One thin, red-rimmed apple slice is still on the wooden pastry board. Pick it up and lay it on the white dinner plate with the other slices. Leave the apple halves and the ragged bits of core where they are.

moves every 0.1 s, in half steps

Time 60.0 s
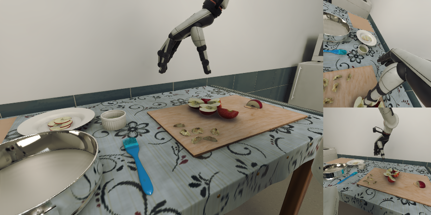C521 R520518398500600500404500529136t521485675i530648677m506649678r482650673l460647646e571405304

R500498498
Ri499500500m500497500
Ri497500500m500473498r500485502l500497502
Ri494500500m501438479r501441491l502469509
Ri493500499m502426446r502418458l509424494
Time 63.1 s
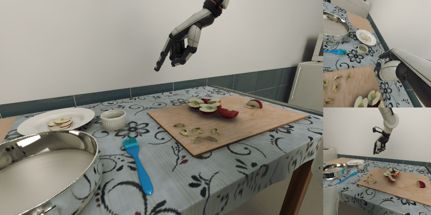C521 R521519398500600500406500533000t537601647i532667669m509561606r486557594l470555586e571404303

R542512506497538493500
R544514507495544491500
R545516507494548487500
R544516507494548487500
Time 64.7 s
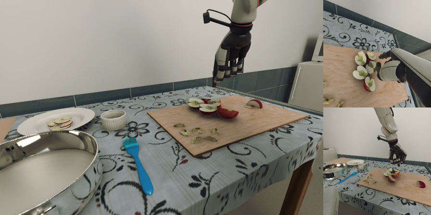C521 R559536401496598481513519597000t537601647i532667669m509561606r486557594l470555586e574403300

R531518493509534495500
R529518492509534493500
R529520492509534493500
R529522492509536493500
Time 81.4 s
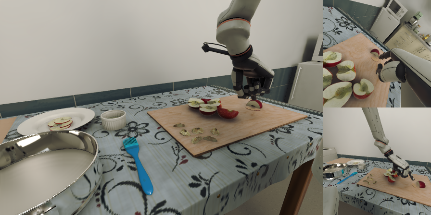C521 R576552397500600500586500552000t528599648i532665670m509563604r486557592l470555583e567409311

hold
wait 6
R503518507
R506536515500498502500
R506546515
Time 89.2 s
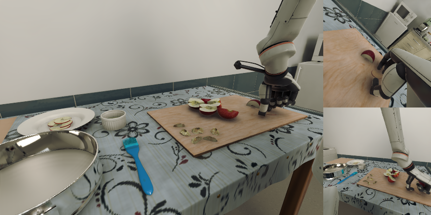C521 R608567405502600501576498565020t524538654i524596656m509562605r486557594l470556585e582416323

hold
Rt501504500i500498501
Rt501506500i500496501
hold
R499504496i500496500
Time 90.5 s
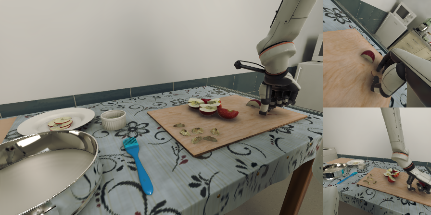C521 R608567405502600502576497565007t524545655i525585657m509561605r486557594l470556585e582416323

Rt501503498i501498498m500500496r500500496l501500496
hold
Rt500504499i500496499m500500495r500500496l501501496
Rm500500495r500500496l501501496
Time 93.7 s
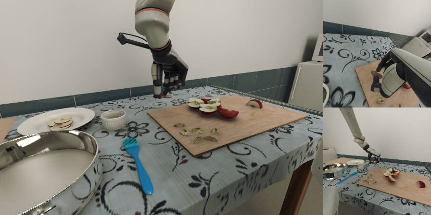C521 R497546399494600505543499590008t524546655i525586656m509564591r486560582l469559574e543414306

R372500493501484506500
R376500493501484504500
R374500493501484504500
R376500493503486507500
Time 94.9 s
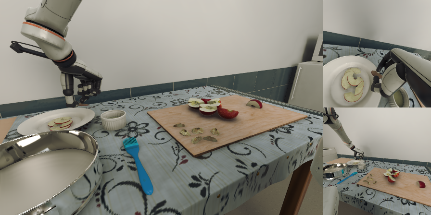C521 R418552395487599503515499599008t524546655i525586656m509564591r486560582l469559574e509451309

R454530499
R470524499
R484514502
R492508501
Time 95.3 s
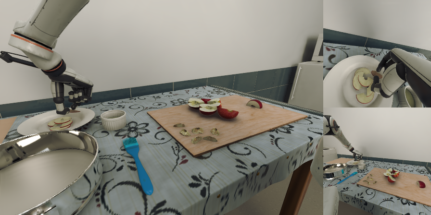C521 R410558395487599503515499599008t524546655i525586656m509564591r486560582l469559574e504464309

R498502502502500502500
R500500500502500502500
R502500500
hold
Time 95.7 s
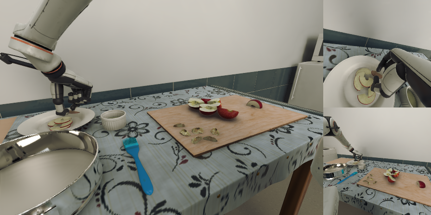C521 R410558395485599504515498599008t524546655i525586656m509564591r486560582l469559574e504464309

hold
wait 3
R504496501
hold
hold
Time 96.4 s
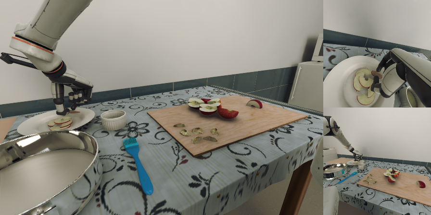C521 R410558396485599504515498599008t524546655i525586656m509564591r486560582l469559574e504464309

hold
R497510504
R493520507
R495524507
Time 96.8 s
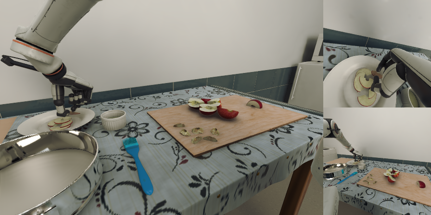C521 R409560396486599504515498599008t524546655i525586656m509564591r486560582l469559574e504468310

R497518504
R500512502500502502500
R500508500
hold
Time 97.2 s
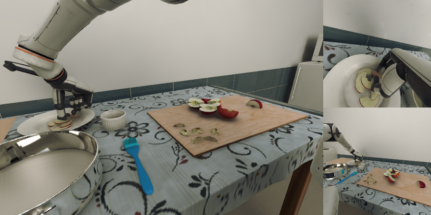C521 R408564397485599504516498599008t524546655i525586656m509564591r486560582l469559574e503473310

hold
hold
Rt500502499
Rt500501500i500499500
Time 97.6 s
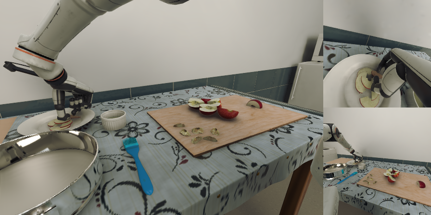C521 R408564397485599504516498599008t524545655i525585656m509564591r486560582l469559574e503473310

Rt500499500i500501500
Rt500499500i500502500
Rt500498500i500503500
Rt500496500i499505500m500499506r500499503l500499502
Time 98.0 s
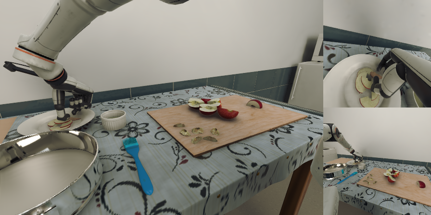C521 R408564397485599504516498599011t524544655i525588656m509563591r486560582l469559574e503473310

Rm500498510r500500505l499500504
Rm500499510r500499505l501498507
Ri500501500m500500507l501499504
Rr500500503l500500502
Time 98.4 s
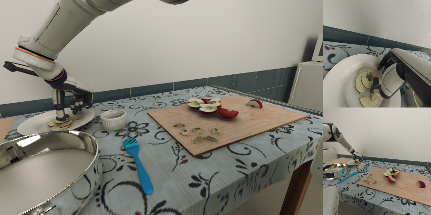C521 R408564397485599504516498599015t524541655i524592657m509562603r486558588l469557581e503473310

R502494498m500500502r500500503l500500502
R502482498r500500503
R502464498m500500501r500500503
R502442498r500500502l501499501
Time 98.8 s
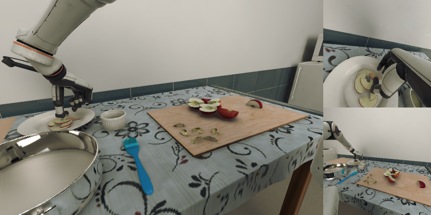C521 R408559397485599504516498599015t524541655i524592657m509562605r486558592l469557583e503470310

R507428497r500499502l501499501
R518420487l501499501
R532416476r500499501l501499501
R544426466
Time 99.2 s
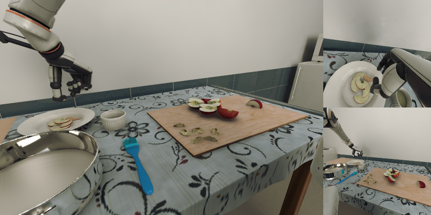C521 R411545395484599504516498599015t524541655i524592657m509562605r486557593l470555584e507453308

R554442462
R554458462
R548466465
R539474469
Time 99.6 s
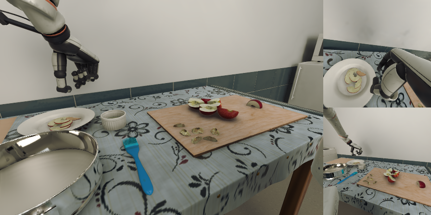C521 R423534386484599505516498599015t524541655i524592657m509562605r486557594l470555584e515434302

R532478476
R520488487
hold
R500500498
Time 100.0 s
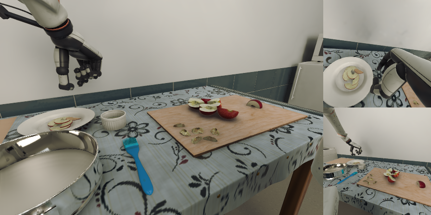C521 R426532384485599504516498599015t524541655i524592657m509562605r486557594l470555584e519429300

hold
hold
hold
hold
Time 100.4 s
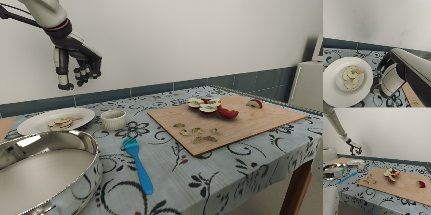C521 R426532384485599504516498599015t524541655i524592657m509562605r486557594l470555584e518429300

hold
hold
hold
hold
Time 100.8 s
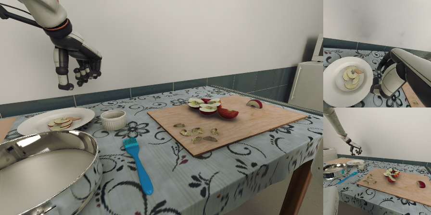C521 R426532384485599504516498599015t524541655i524592657m509562605r486557594l470555584e518429300

done
